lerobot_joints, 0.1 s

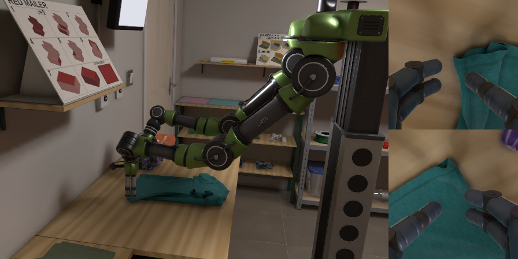R joints 6 35 63 38 -84 110, 702 -213 71, 0 1 -100, -43 -90 -1, 24, tips 0 -21 146, 12 20 147, -12 20 147. L joints -10 38 55 38 -78 109, 690 43 49, -1 0 -100, 21 -98 0, 24, tips 0 21 145, 12 -20 147, -12 -20 147. Torso joints 610. Base. Camera 261 1293 678, 14 -95 -27, -99 -16 4
{"right_j1.pos": 5.5, "right_j2.pos": 34.8, "right_j3.pos": 63.3, "right_j4.pos": 37.8, "right_j5.pos": -83.5, "right_j6.pos": 110.3, "right_grip.pos": 19, "right_thumb_x.pos": 0.0, "right_thumb_y.pos": -20.9, "right_thumb_z.pos": 145.6, "right_index_x.pos": 11.5, "right_index_y.pos": 20.0, "right_index_z.pos": 146.8, "right_middle_x.pos": -11.5, "right_middle_y.pos": 20.3, "right_middle_z.pos": 146.9, "left_j1.pos": -10.2, "left_j2.pos": 37.7, "left_j3.pos": 54.7, "left_j4.pos": 37.8, "left_j5.pos": -78.0, "left_j6.pos": 109.1, "left_grip.pos": 19, "left_thumb_x.pos": 0.0, "left_thumb_y.pos": 21.2, "left_thumb_z.pos": 145.5, "left_index_x.pos": 11.5, "left_index_y.pos": -20.1, "left_index_z.pos": 146.9, "left_middle_x.pos": -11.5, "left_middle_y.pos": -19.9, "left_middle_z.pos": 146.9, "t1.pos": 610.0, "forward.pos": 0.0, "left.pos": 0.0, "turn_left.pos": 0.0}

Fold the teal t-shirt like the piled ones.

{"right_j1.pos": 5.5, "right_j2.pos": 34.8, "right_j3.pos": 63.3, "right_j4.pos": 37.8, "right_j5.pos": -83.5, "right_j6.pos": 110.3, "right_grip.pos": 19, "right_thumb_x.pos": 0.0, "right_thumb_y.pos": -21.3, "right_thumb_z.pos": 146.0, "right_index_x.pos": 11.5, "right_index_y.pos": 19.9, "right_index_z.pos": 146.9, "right_middle_x.pos": -11.5, "right_middle_y.pos": 20.6, "right_middle_z.pos": 147.0, "left_j1.pos": -10.0, "left_j2.pos": 38.3, "left_j3.pos": 53.2, "left_j4.pos": 37.8, "left_j5.pos": -77.0, "left_j6.pos": 108.2, "left_grip.pos": 19, "left_thumb_x.pos": 0.0, "left_thumb_y.pos": 21.1, "left_thumb_z.pos": 145.5, "left_index_x.pos": 11.5, "left_index_y.pos": -20.0, "left_index_z.pos": 146.9, "left_middle_x.pos": -11.5, "left_middle_y.pos": -19.8, "left_middle_z.pos": 146.9, "t1.pos": 610.0, "forward.pos": 0.0, "left.pos": 0.1, "turn_left.pos": 0.0}
